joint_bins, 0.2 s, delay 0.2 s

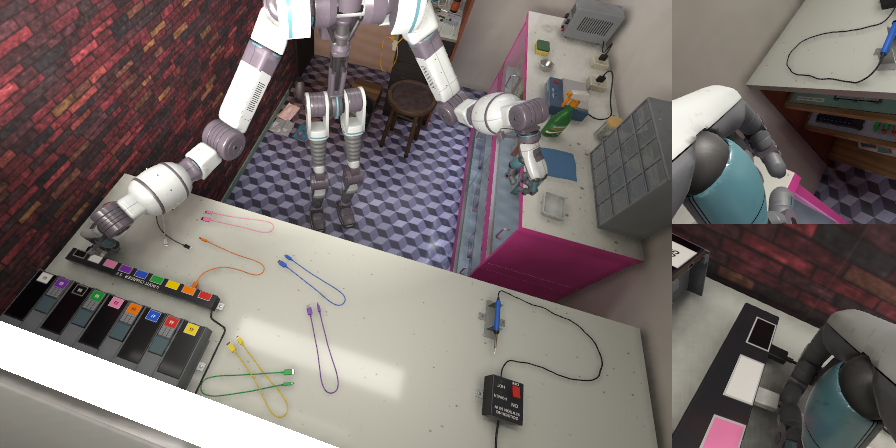R joints 37 32 39 55 -33 -84 79, 487 -936 10, 9 -7 -99, -60 -80 0, 0, tips 23 50 133, 28 64 135, 9 55 79. L joints 24 31 11 113 21 -97 18, 621 482 201, 0 1 -100, -94 -34 -1, 2, tips 24 -42 133, 27 -75 135, 9 -54 93. Torso joints 567. Base. Camera 1146 -323 1102, -48 15 -86, 22 97 5

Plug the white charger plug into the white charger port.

128 128 128 127 128 128 128 21 128 126 128 127 130 128 128 128 128 128 128 128 128 128 128 128 5 128 128 128 128 128 128 128 128 128 128 128 128 128
